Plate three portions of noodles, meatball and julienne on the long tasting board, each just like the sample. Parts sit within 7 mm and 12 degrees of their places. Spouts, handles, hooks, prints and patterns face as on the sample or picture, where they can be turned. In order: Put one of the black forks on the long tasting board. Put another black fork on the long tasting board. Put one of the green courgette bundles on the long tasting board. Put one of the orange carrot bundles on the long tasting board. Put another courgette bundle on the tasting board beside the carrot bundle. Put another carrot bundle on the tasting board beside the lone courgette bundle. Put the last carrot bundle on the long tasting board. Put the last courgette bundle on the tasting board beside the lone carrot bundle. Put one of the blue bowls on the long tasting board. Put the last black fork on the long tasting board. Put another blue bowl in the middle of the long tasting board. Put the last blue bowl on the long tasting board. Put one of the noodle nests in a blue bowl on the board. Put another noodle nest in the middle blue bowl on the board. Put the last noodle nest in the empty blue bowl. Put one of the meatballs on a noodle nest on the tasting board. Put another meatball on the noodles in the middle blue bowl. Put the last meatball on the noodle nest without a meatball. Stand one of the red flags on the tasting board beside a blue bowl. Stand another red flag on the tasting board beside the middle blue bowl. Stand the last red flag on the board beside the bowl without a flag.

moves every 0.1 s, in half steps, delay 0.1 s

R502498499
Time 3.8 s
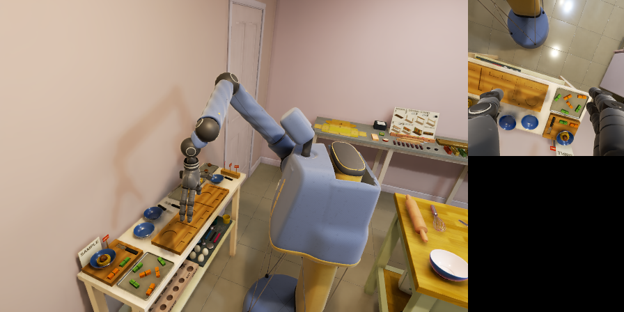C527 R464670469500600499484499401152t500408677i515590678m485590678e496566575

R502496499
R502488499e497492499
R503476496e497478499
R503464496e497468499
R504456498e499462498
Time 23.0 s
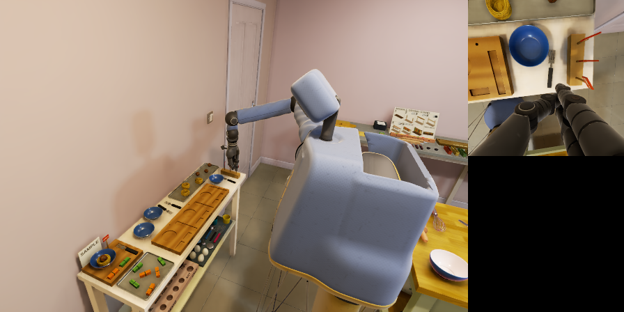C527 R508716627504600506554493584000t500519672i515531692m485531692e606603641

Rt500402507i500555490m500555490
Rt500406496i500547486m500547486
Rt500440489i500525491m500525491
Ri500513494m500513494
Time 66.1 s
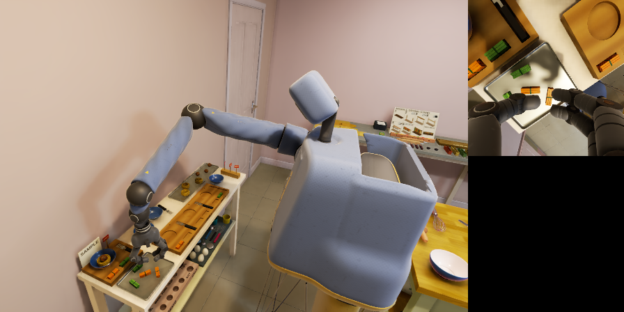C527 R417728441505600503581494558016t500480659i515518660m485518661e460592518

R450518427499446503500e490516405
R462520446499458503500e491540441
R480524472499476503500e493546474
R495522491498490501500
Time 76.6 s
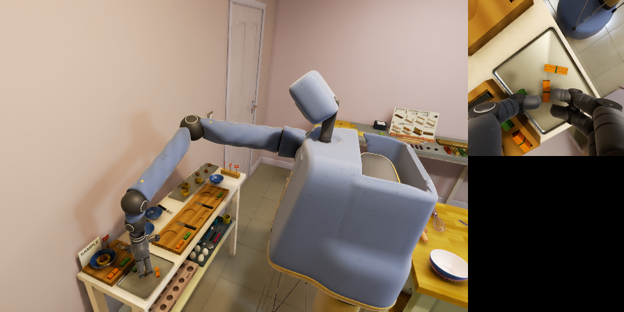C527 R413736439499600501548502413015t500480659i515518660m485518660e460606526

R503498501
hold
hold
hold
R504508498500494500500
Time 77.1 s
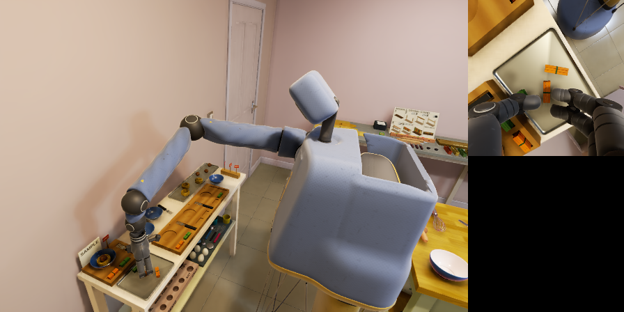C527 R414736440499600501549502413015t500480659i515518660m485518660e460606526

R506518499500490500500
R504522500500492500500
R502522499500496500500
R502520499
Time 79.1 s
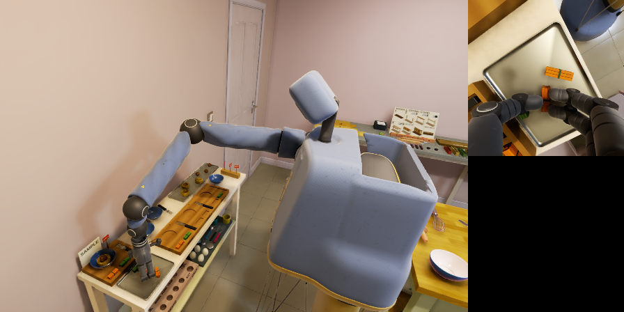C527 R414741440499600501553502415008t500484659i515514660m485514660e459609526

R522454538500494500500
R541456573500490500500e520460576
R554464601500486500500e530460604
R559476611500484500500e538470614
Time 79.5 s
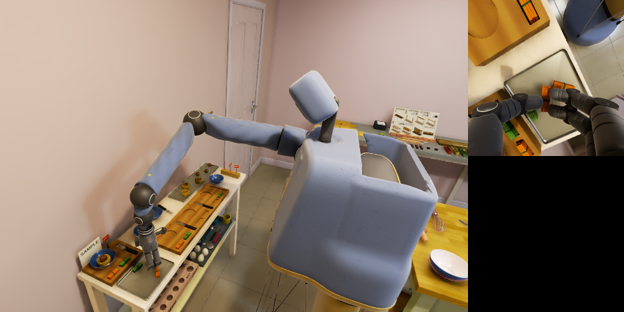C527 R422733453498600501559502419008t500484659i515514660m485514660e464601541

R561484615499484498500e543472611
R561488615501486497500
R561490615502486499500
R562496612501484497500
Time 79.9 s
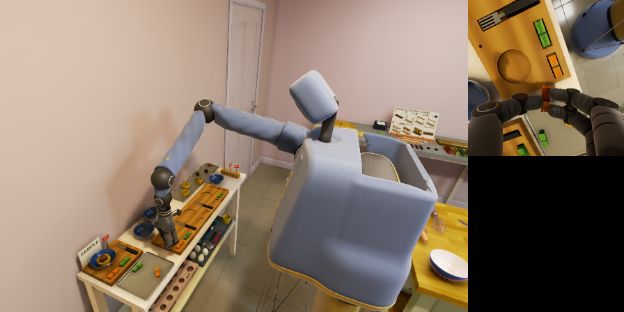C527 R434730478498600501568502426008t500484659i515514660m485514660e474595565

R562496612501484497500e563482600
R562496612502484499500e567480596
R562496612502484499500e573486599
R562498612501484497500e580490600
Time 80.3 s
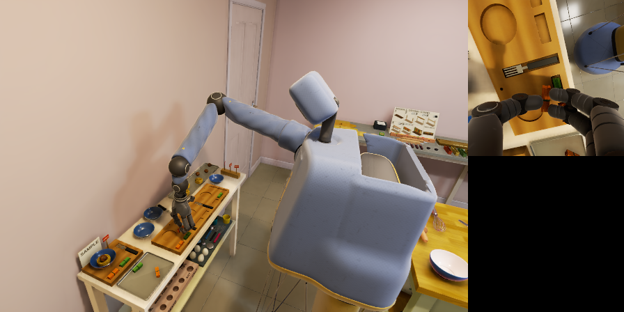C527 R448730503498600501576502435008t500484659i515514660m485514660e489591587

R560498613501486497500e585492595
R562498612502486499500e594492595
R562498612502484499500e597494589
R562500612502484499500e602498584
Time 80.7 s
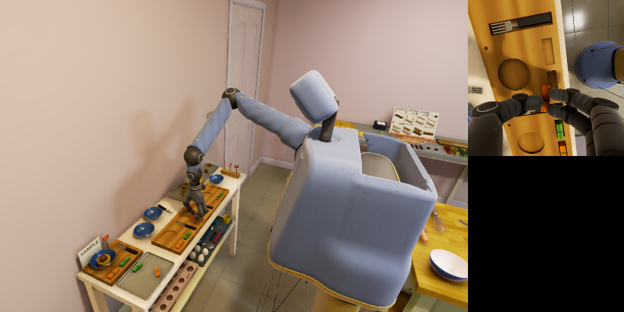C527 R461730527498600501583502444008t500484659i515514660m485514660e509589607

R559498611500484500500e612498583
R561500610500484500500e616502577
R558502609502486499500e614504569
R556504604502486499500
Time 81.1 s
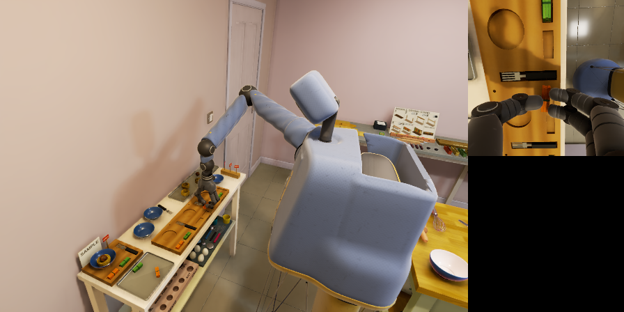C527 R474731552498600500589502454008t500484659i515514660m485514660e533589623

R549506587502488499500e607538556
R538508566502490499500e594558549
R522514538e557556531
R510516515e523540513
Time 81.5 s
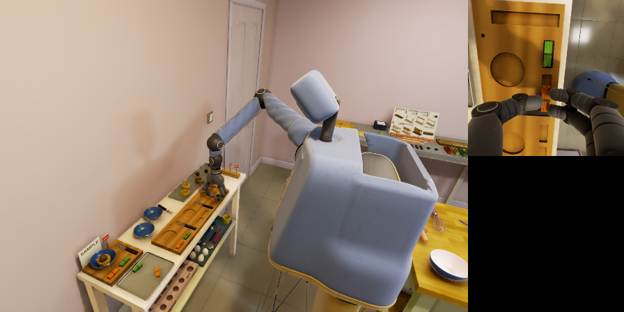C527 R482733567498600500592502461008t500484659i515514660m485514660e552598633

R500512500e505524504
R501506497
R501500497
hold
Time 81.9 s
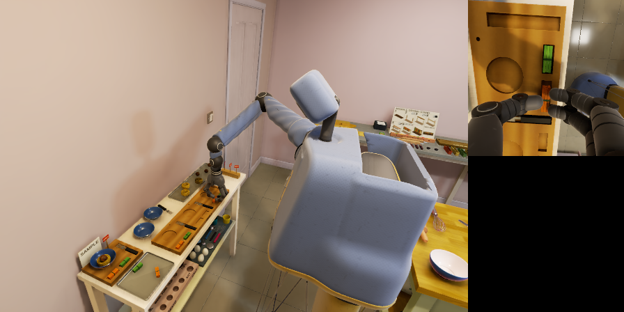C527 R482735567499600501592502461008t500484659i515514660m485514660e553601633

hold
hold
hold
R500496496
R500496496
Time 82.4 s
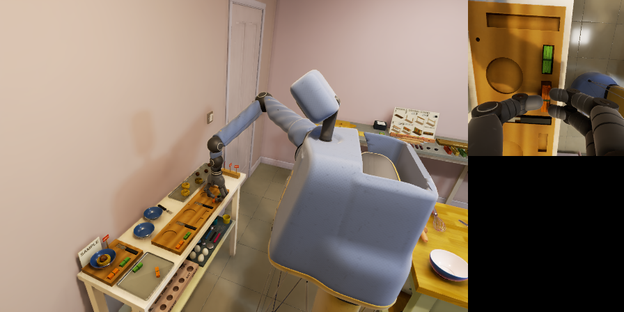C527 R482735567499600501592502461008t500484659i515514660m485514660e552601633

hold
hold
R502506499
R503514501
R503516501
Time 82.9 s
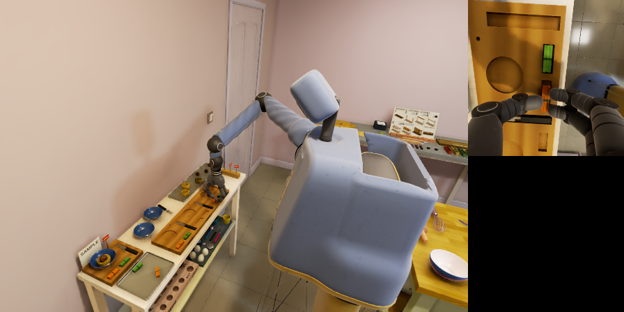C527 R482737567499600501592502461008t500484659i515514660m485514660e552602633

R502512499t500503498i500497499
R501506497t500501500i500499500m500499500
Rt500499500i500501500m500501500
Rt500498500i500503500m500503500
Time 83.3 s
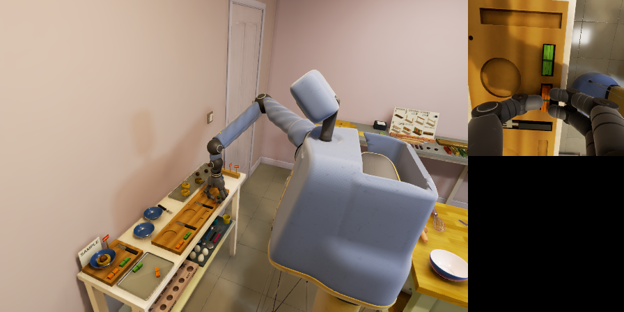C527 R482739568499600501592502461008t500483659i515514660m485514661e552603633

Rt500496500i500504500m500504500
Rt500497500
hold
hold
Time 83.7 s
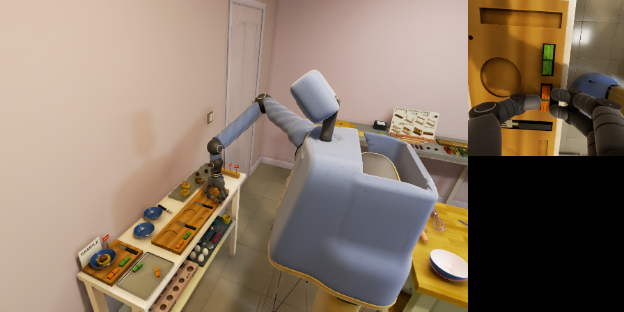C527 R482739568498600501592502461016t500480659i515518660m485518661e552603633

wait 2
R500478496500498500500
R497458486
R482450453500492500500e466472484
R465456417499484498500e422472464
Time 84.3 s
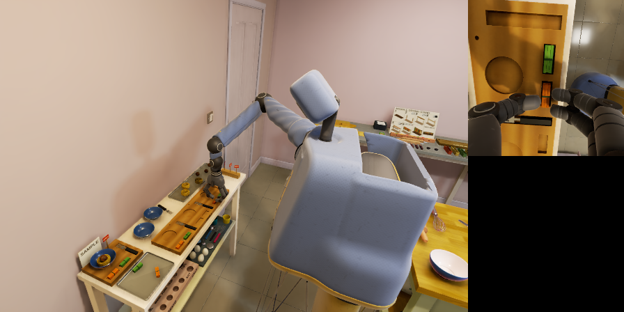C527 R482734566498600501592502462016t500480659i515518660m485518661e549600632

R451466388501480497500e393478453
R448478378501478497500e383486442
R448486373499478498500e383492433
R449490375499478498500e386496427
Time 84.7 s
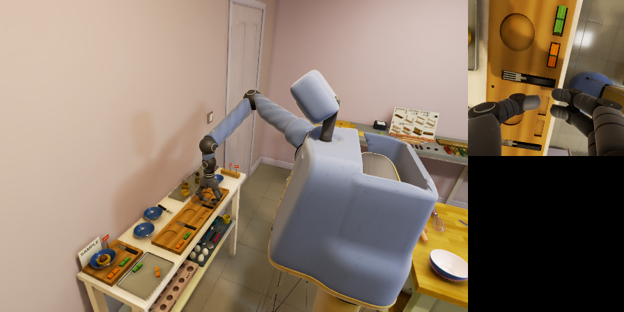C527 R471728543500600501597500476016t500480659i515518660m485518661e524595619

R449492375499476498500e390498421
R449494375499476498500e393500414
R448496373499478498500e399502409
R447496374499478498500e405506408
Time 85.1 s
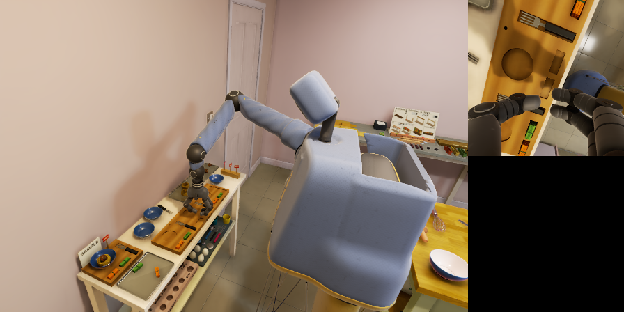C527 R460727516501600500600499493016t500480659i515518660m485518661e499594599

R447498374499478498500e412510402
R447496374499478498500e417504395
R449502375500476500500e424508396
R448498373498476501500e432508394
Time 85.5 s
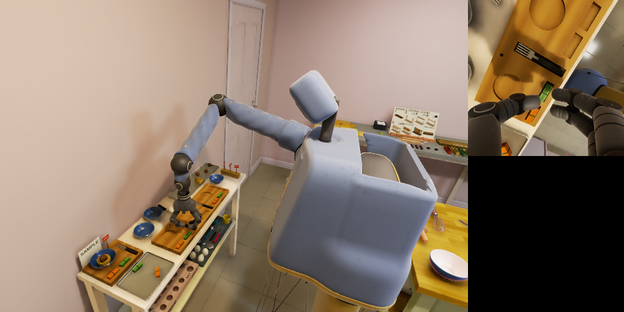C527 R448727490504600501599496510016t500480659i515518660m485518661e480595575

R448502373500478500500e436510389
R449504375500478500500e441512382
R448506376500478500500e449514382
R449510380500478500500e455518381
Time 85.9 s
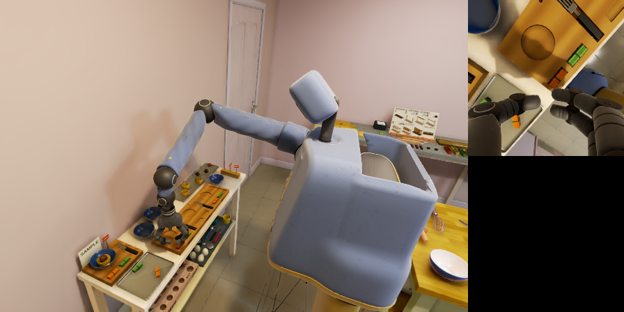C527 R436728463504600502596495527016t500480659i515518660m485518661e467597549

R456516396500482500500e465520396
R467518418498486501500e475520416
R481522451498490501500
R493522479
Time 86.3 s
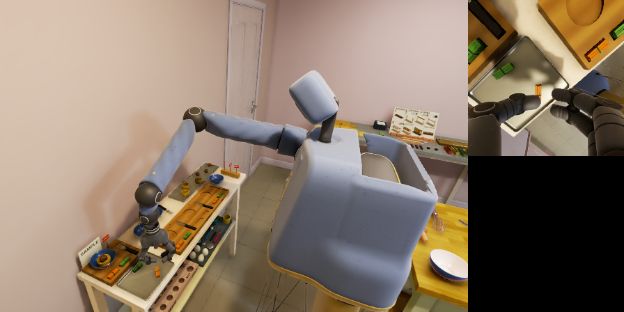C527 R428732443505600502592494538016t500480659i515518660m485518661e461600530

R500516496
R503508501
R503502501
R502500499
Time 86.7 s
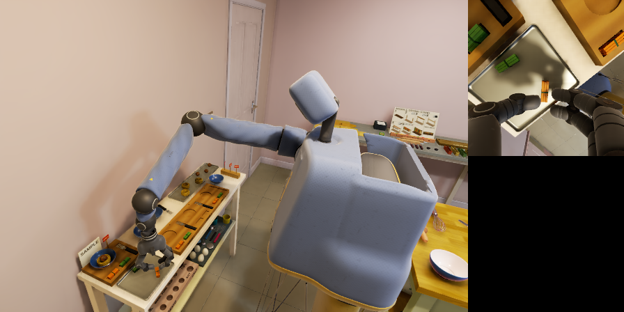C527 R427735442505600502592494539016t500480659i515518660m485518661e461602530

hold
hold
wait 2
R503500501
hold
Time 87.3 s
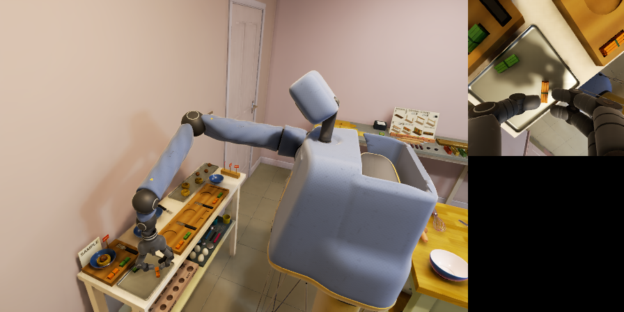C527 R427735442505600502592495539016t500480659i515518660m485518661e461602530

hold
hold
R499508498
R499518498
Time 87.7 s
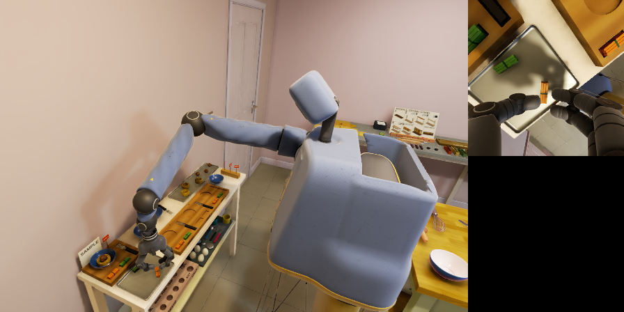C527 R427736442505600502592495539016t500480659i515518660m485518661e461603530

R501524497
R501522497
R501518497
R502514499
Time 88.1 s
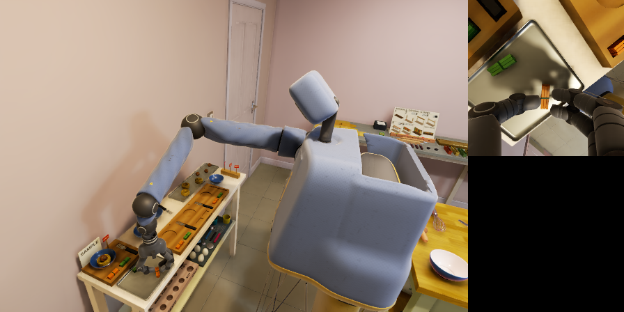C527 R427741442505600502592495539016t500480659i515518660m485518661e460607529

R502506499501502502500
hold
hold
Rt500506500i500495500m500495500
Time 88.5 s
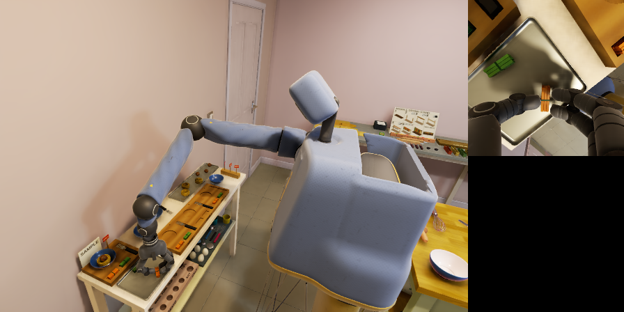C527 R427742442505600502592495539016t500480659i515518660m485518661e460607529

Rm500494500
Rt500506500i500494500
Rt500501499i500498499
Rm500498498
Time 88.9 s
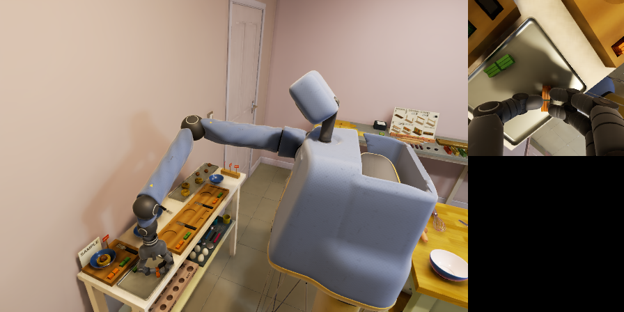C527 R427742442504600502592495539008t500484660i515514661m485514661e460607529

Rt500503497i500497497m500496497
Ri500497498
Rt500505497
hold
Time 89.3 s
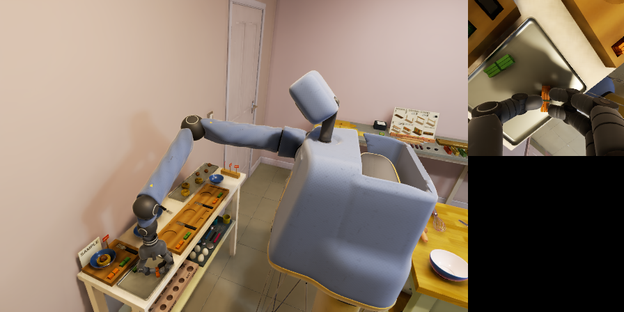C527 R427742442504600502592495539008t500483659i515514660m485514660e460607529

hold
R503480501
R506462508500502500500
R518450538500510500500
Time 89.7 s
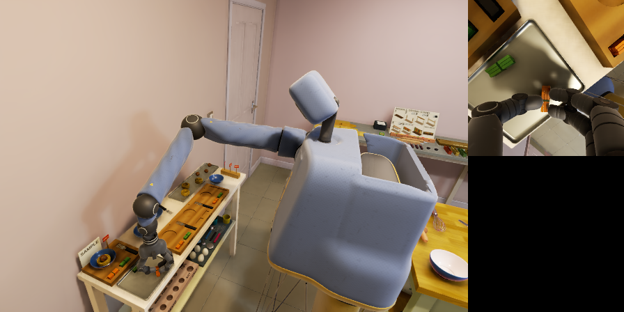C527 R427739443504600502592495538008t500483659i515514660m485514660e461605531

R535452570500520500500
R545462601500528500500e534478606
R552476615499532498500e543486620
R554486618501534497500e549496621
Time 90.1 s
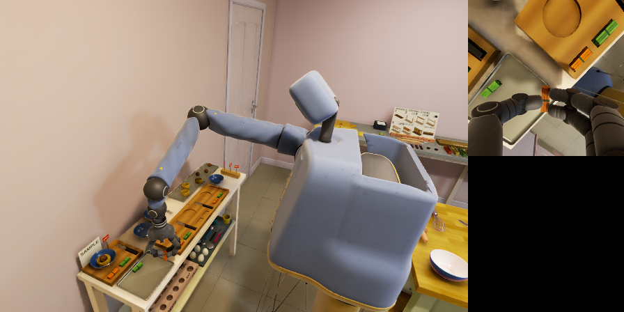C527 R436731462504600501598496520008t500483659i515514660m485514660e468599552

R556492618501534497500e556504622
R555496616501534497500e562502616
R555498616501534497500
R553498617502534499500
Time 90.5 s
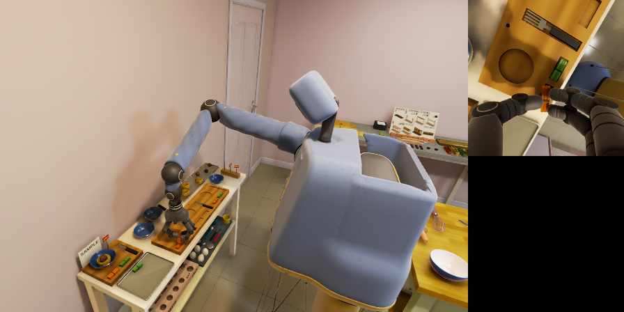C527 R447730488505600499600495495008t500483659i515514660m485514660e481600578

R553500617502534499500
R554502614501534497500e584504602
R550504607502532499500e583502592
R544506590502526499500e578504578
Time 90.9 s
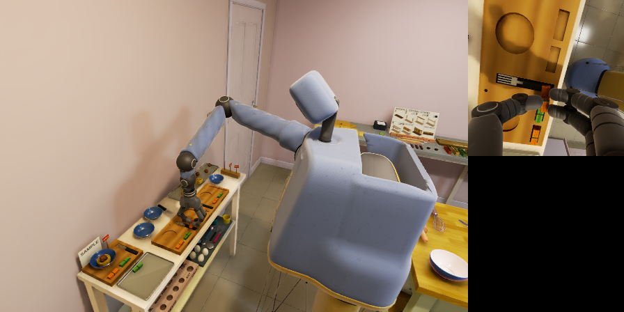C527 R459731513504600498595495471008t500483659i515514660m485514660e500600600

R535510570502520499500e564514561
R519512540502512499500e537514535
R506514515e510508510
R503516501
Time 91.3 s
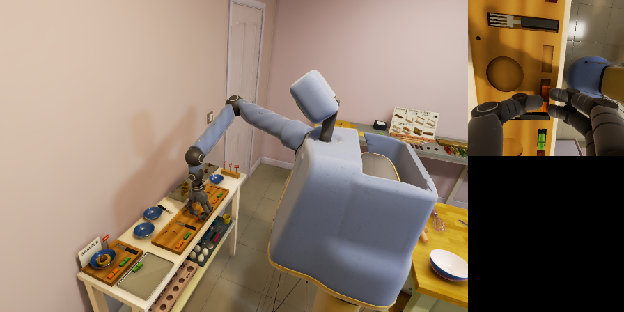C527 R463734523505600498592495461008t500483659i515514660m485514660e508602608

R501506497
hold
R504500498
hold
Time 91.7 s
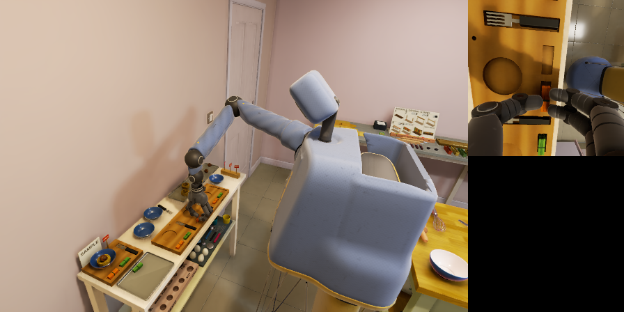C527 R464735523505600498592495461008t500483659i515514660m485514660e508603608

R501498497
hold
hold
hold
hold
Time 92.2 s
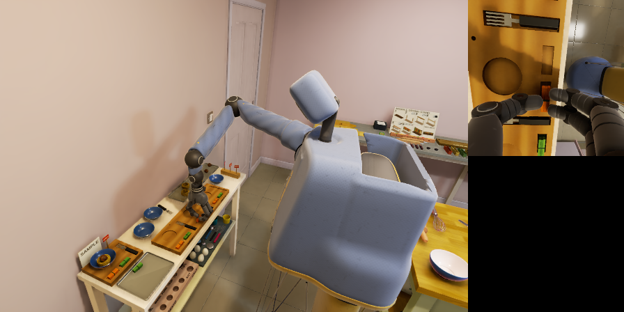C527 R464735523505600498592495461008t500483659i515514660m485514660e508603608

hold
R502498495
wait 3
R502506499
R503514501
